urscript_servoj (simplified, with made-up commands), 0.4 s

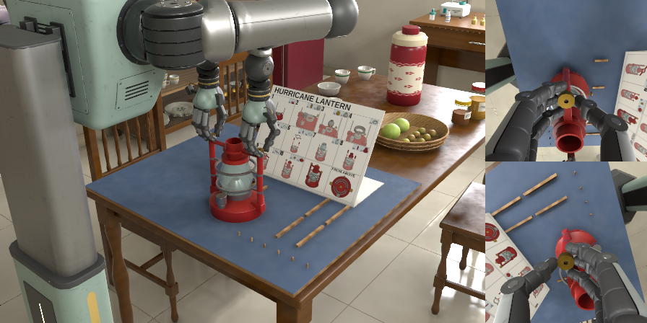R joints 91 25 -109 105 -72 -4 12, 471 -99 237, 0 0 -100, -92 39 1, 22, tips 0 -21 143, 23 8 146, 0 18 146, -23 8 146. L joints 105 15 -128 107 -54 5 -9, 468 80 237, 0 0 -100, 99 -13 0, 22, tips 0 21 146, 23 -8 147, 0 -19 148, -23 -9 147. Torso joints 888. Base. Camera -575 -951 863, 68 59 -44, 65 -76 -3
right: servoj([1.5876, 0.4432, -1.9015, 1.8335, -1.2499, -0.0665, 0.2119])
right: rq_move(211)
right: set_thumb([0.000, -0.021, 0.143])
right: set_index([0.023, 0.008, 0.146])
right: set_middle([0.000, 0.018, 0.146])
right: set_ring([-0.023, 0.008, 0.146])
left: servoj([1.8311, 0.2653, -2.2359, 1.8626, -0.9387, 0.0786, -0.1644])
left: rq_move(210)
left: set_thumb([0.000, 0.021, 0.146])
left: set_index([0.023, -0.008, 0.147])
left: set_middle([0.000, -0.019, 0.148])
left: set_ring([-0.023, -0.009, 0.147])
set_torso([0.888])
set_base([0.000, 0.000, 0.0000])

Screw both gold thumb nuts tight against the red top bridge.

right: servoj([1.5885, 0.4459, -1.9013, 1.8392, -1.2488, -0.0719, 1.1468])
right: rq_move(245)
right: set_thumb([0.000, -0.013, 0.147])
right: set_middle([0.000, 0.010, 0.145])
left: servoj([1.8444, 0.2535, -2.2551, 1.8683, -0.9171, 0.0828, -1.0829])
left: rq_move(241)
left: set_thumb([0.000, 0.016, 0.144])
left: set_middle([0.000, -0.016, 0.146])
left: set_ring([-0.023, -0.008, 0.147])
set_base([0.000, 0.000, 0.0001])
